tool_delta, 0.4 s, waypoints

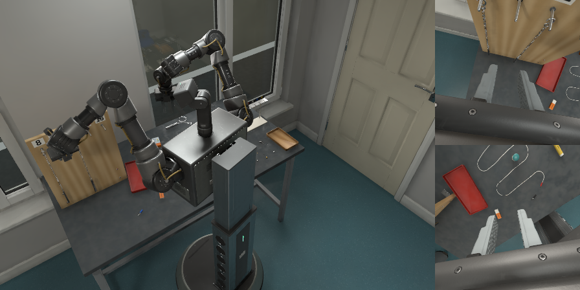R -273 1030 1396, 0 100 0, 99 0 15, 32. L -678 1003 1043, -34 81 48, 81 -1 58, 32. Base. Camera 1465, -2 68 74, 100 2 0

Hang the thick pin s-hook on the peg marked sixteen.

R574521551500500534500 L462457470500490500500
